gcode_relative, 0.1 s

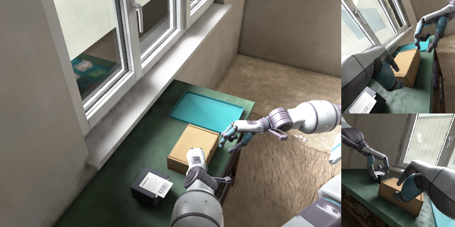R 498 -64 881, 37 56 -74, 76 29 59, 12, tips 21 35 154, 23 81 155, 9 55 92. L 560 87 870, 16 -33 -93, -62 70 -36, 20, tips 21 -29 153, 23 -85 155, 8 -54 93. Camera 230 791 1886, 40 -62 -68, -85 -52 -2

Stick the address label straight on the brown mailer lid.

T1 G91 G1 X0.6 Y0.0 Z0.0 A0.0 B0.0 C0.0 S9.3
T1 M100 (thumb) 0.1 -2.4 -0.5
T1 M100 (index) -0.3 2.1 -0.4
T2 G91 G1 X-0.1 Y5.5 Z0.3 A-0.3 B-1.8 C2.8 S16.8
T2 M100 (thumb) 0.1 -1.7 -0.5
T2 M100 (index) 0.1 2.7 -0.5
T2 M100 (middle) 0.0 -0.3 -1.2
